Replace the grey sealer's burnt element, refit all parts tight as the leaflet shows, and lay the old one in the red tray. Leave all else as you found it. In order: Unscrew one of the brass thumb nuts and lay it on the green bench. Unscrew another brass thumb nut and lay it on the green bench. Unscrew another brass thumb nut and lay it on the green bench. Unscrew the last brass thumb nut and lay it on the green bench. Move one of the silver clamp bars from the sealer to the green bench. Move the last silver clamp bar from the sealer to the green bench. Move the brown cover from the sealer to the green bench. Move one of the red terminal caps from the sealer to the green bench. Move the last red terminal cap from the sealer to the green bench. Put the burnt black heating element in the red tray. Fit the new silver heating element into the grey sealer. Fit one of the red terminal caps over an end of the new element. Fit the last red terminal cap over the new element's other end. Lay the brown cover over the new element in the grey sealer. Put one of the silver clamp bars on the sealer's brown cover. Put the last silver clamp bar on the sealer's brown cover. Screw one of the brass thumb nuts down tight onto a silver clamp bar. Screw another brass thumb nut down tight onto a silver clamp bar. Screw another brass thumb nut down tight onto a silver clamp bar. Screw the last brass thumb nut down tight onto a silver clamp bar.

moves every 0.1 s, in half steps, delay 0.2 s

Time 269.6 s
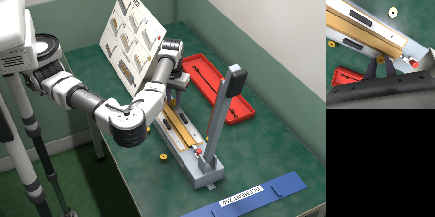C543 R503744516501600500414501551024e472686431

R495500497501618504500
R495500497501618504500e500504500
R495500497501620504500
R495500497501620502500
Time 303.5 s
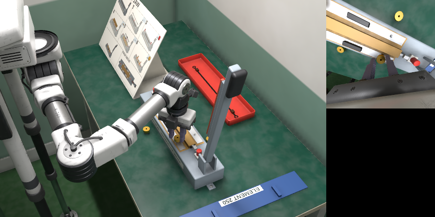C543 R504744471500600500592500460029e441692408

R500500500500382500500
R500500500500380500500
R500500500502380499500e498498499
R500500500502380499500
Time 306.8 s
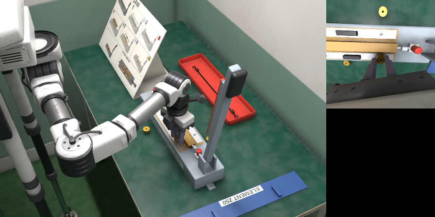C543 R504744471500600500564500423024e441686408

R500500500500618500500
R500500500500620500500
R500500500500620500500
R500500500500620500500
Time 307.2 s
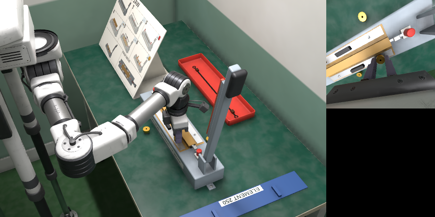C543 R504744471500600500507500400024e441687408

R499500498500620500500e498506499
R499500498500618500500
R499500498500618500500
R499500498500620500500
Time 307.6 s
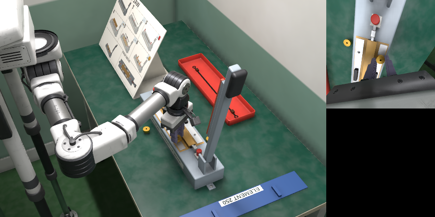C543 R504744471500600500431500428024e441687408

R499500498500620500500e498508499
R499500498500620500500
R499500498500620500500
R498500499500620500500
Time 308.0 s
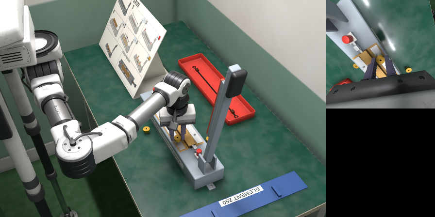C543 R505744471500600500400500503024e441688408

R498500499500620500500
R498500499501620502500
R498500499501618502500e498512499
R498500499500618500500
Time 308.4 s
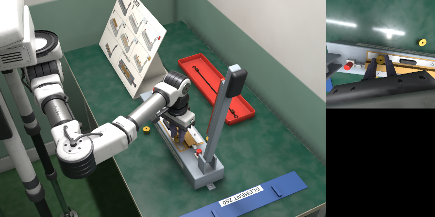C543 R505744471500600499435501576024e441688408

R498500499500620500500
R498500499502620499500
R498500499502620499500
R498500499502620501500
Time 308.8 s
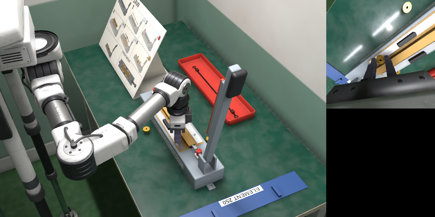C543 R505744471500600499513501599024e441689408

R498500499502620501500e498512501
R498500499502618499500
R498500499500618500500
R498500499500620500500
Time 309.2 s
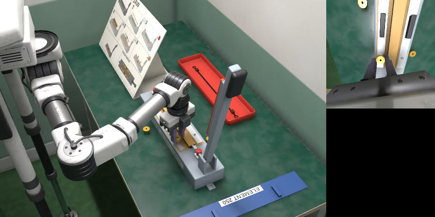C543 R505744471500600500582500557024e441690408

R498500499500620500500
R498500499500614500510e498512501
R498500499500580500505
R498500501500540500500
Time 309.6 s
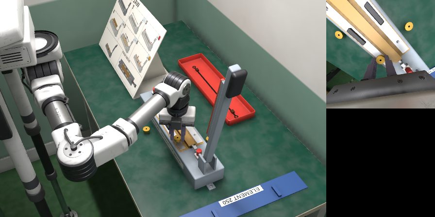C543 R505744471500600500597500477024e441691408

R498500501500514500500
hold
hold
R500500500
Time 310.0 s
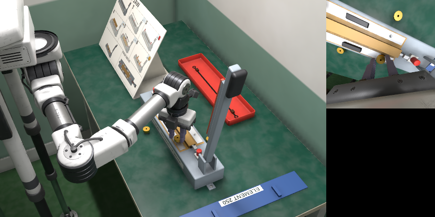C543 R504744471500600500587500451029e441693408

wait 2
R500500500500452500500
R500500500500406500500
R500500500500382500500
R500500500500382500500e502496501
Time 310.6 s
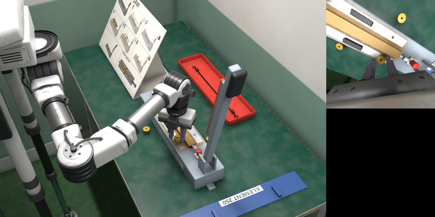C543 R504744471500600500595500470029e441692408

R500500500500382500500
R500500500500380500500
R499500498499380498500
R500500500500380500500e497496497
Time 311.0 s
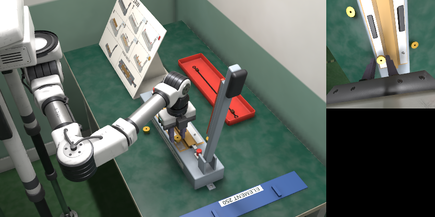C543 R504744471500600500587500550029e441691408

R500500500500382500500
R502500501500382500500
R500498500500380500500
R500500500500380500500e498502499
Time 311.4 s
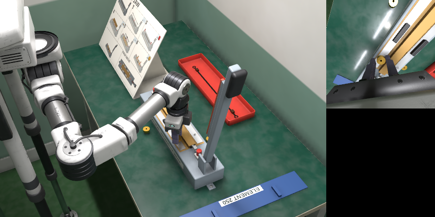C543 R504744471500600499521501598029e441690408

R500500500500380500500
R500500500502382499500
R500500500500380500500
R500500500500380500500
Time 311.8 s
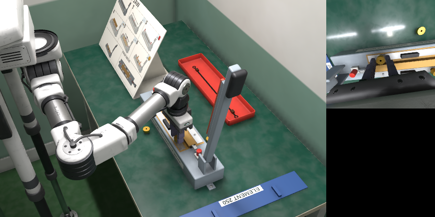C543 R504744471500600499441500581029e441689408

R500500500500380500500e502500501
R500500500500382500500
R500500500500382500500
R502498499500380500500
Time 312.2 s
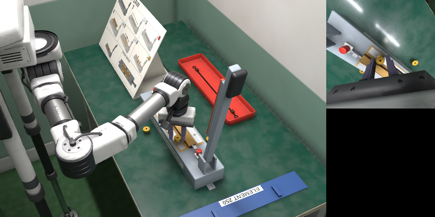C543 R504745471500600500401500510029e441688408

R500500500500380500500
R500500500500380500500
R500500500500382500500
R500500500500382500500
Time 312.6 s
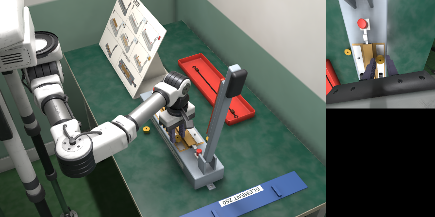C543 R504744471500600500426500433029e441687408

R500500500500380500500e498508499
R500500500500380500500
R500500500500380500500
R500502500500388500489
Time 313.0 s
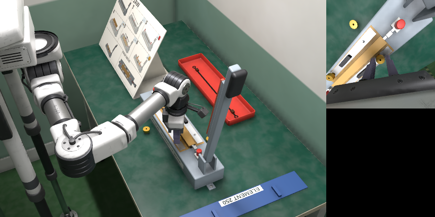C543 R504744471500600500500500400029e441686408

R500500500500422500500
R500500500500460500500
R500500500500486500500
hold
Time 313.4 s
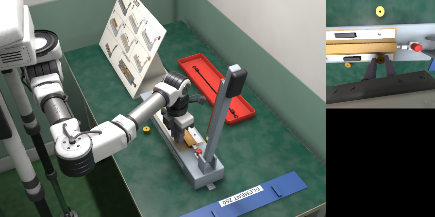C543 R504744471500600500561500421023e441686408

hold
R500500500500500500500
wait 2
R500500500500546500500e500508500
R500500500500592500500
R500500500500618500500
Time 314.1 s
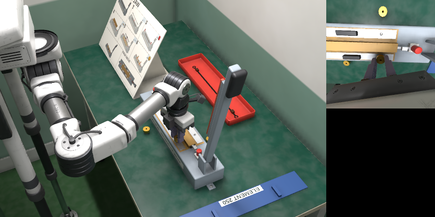C543 R504744471500600500564500423022e441686408

R500500500500620500500
R500500500500620500500
R500500500500618500500e500506500
R499500498500618500500
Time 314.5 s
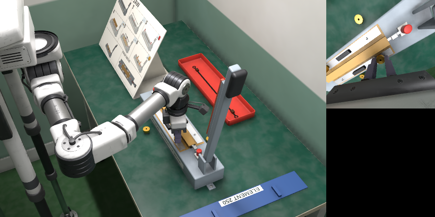C543 R504744471500600500497500400022e441687408

R499500498500620500500
R499500498500620500500
R499500498500620500500e498508499
R499500498500620500500
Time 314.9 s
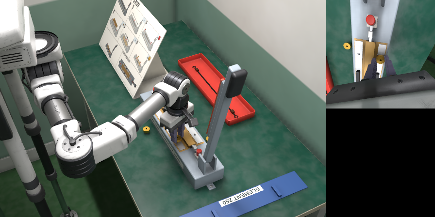C543 R504744471500600500424500435022e441687408

R499500498500620500500
R499500498500620500500
R498500499502620499500
R497500497502620499500
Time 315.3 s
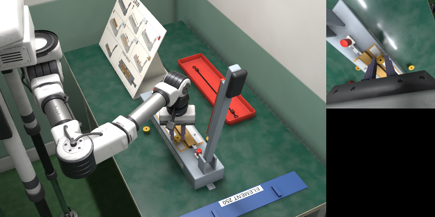C543 R505744471500600499401500513022e441688408

R497500497500620500500e495510497
R498500499501620502500
R498500499501618502500
R498500499501618502500
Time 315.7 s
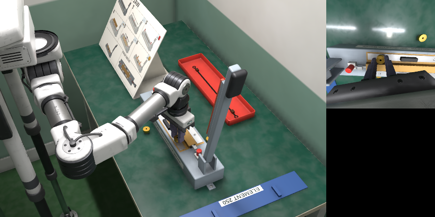C543 R505744471501600500444501583022e441689408

R496500499501620502500e498506499
R496500499501620502500
R496500499502620501500
R496500499502620501500
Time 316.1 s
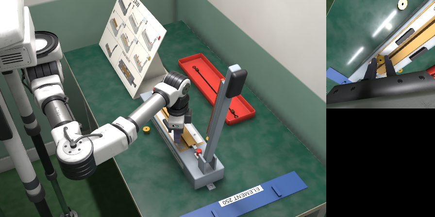C543 R505744471501600499523501597022e441690408

R496500499502620501500e496512499
R496500499501620502500
R496500501501620502500
R498500501501620502500
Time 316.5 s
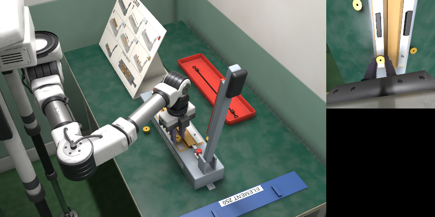C543 R505744471500600499588500548022e441691408

R498500501501614502510e498512499
R498500501501578502506
R498500501500536500500
R498500501500512500500
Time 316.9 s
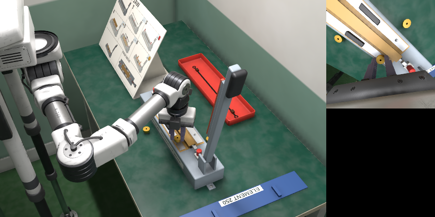C543 R505744471500600500595500470022e441692408

R500500500500508500500
R500500500501506502500
R500500500500504500500
R500500500500502500500
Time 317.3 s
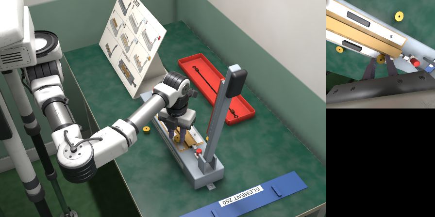C543 R504744471500600499588499453028e441693408

hold
hold
R500500500500462500500
R500500500500424500500
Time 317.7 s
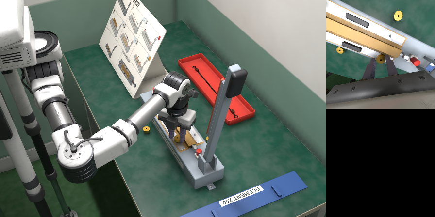C543 R504744471500600499587500452028e441693408

R500500500500406500500
R500500500500404500500
R500500500500402500500e500500500
R500500500500402500500
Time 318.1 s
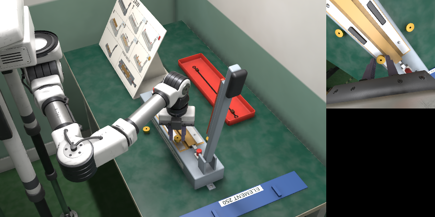C543 R504745471500600500600500499028e441692408

R500500500500404500500
R500500500500404500500
R500500500500402500500
R500500500500408500487
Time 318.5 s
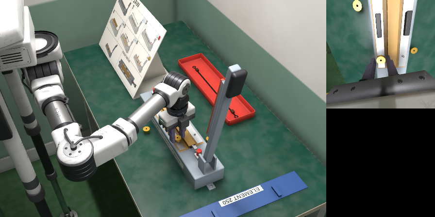C543 R504744471500600499578500562028e441691408

R500500500500434500500
R500500500500466500500
R500500500502488499500
hold
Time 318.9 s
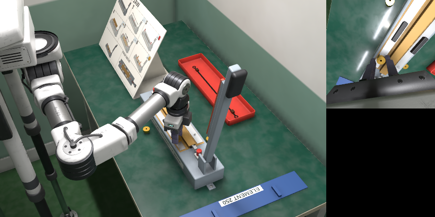C543 R504745471500600499534501594028e441689408

hold
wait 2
R499500498500536500500e501510502
R499500498500574500500
R501500498500598500500
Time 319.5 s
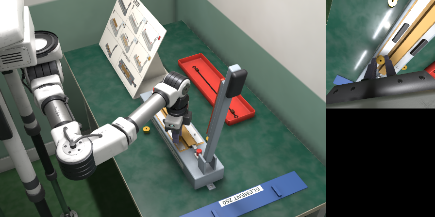C543 R504745471500600500532500595023e441689408

R501500498500596500500
R500500500500480500500
hold
hold
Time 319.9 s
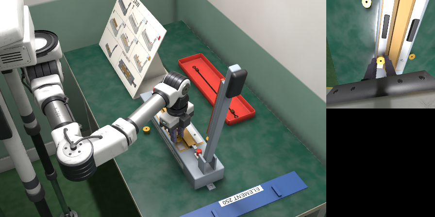C543 R504745471500600500576500565022e441691408

R500500500500494500504
hold
R500500500500502500500
R500500500500520500500
R500500500500534500500
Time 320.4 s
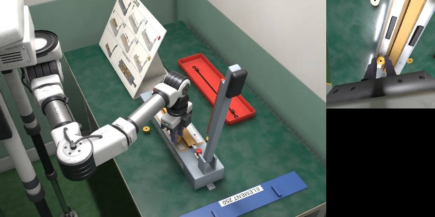C543 R504745471500600500559500581022e441690408

R500500500500532500500
hold
hold
hold
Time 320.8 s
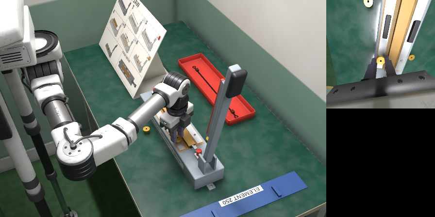C543 R504745471500600500570500572022e441690408

hold
R499500498500504500510
hold
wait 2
R500500500
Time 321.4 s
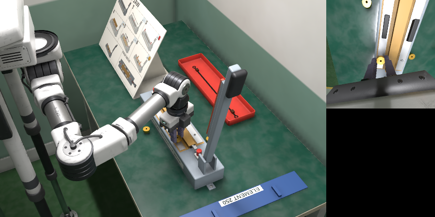C543 R504745471500600500571500571022e441690408

hold
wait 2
R500488500500496500500
R502476501500486500500
R514466506500454500500e514488504
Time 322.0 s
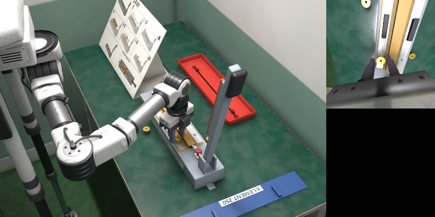C543 R504745471500600500572500570032e441690408

R530464512500420500500e531488514
R554476522500398500500
R571490530500390500500
R580500533499386498500
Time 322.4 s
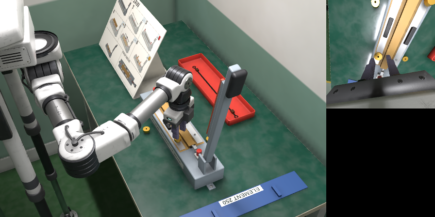C543 R507739472500600500548500588032e444688410

R580502533499386498500
R573510531499386498500
R564520528499386498500
R547538520499386498500e536524531
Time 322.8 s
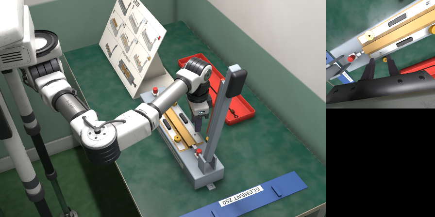C543 R522737479500600500472500596032e457686418

R530556512500388500500e520530519
R514568506500392500500e507532509
R506568500499402498500
R500556500499426498500
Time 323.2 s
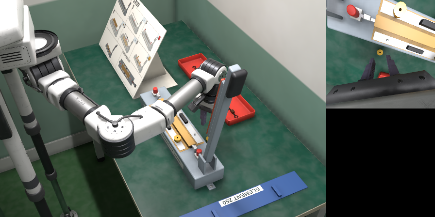C543 R533745483500600500412500547032e465689424

R499536498500454500500
R500516500500478500500
R500506500500492500500
hold
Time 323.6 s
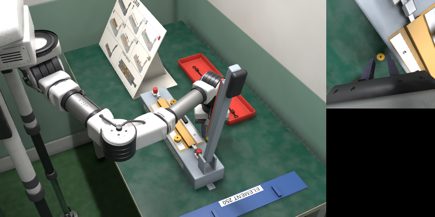C543 R533756483500600500400500496032e466693425

hold
hold
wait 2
R500506500
R500512500
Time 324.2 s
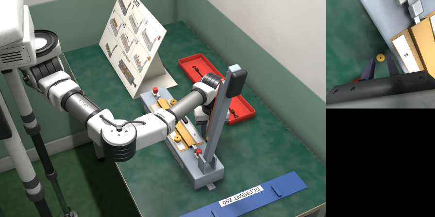C543 R533757483500600500400500492032e466694425

R500516500
R500516500
hold
R500504500
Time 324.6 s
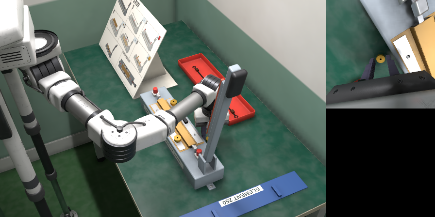C543 R533759483500600500400500492032e466695425

hold
R500500500500500500485
hold
hold
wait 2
